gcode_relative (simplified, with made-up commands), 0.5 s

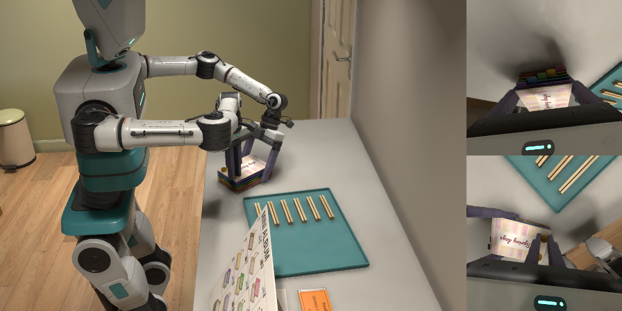R 409 32 884, 0 0 -100, -75 -66 0, 18. L 476 115 836, -36 -25 -90, 57 -82 0, 111. Base. Camera 387 -1418 1761, 1 87 -49, 100 -5 -6

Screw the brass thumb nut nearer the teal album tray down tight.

T1 G91 G1 X0.2 Y0.0 Z-0.4 A0.0 B0.0 C-56.2 S0.0
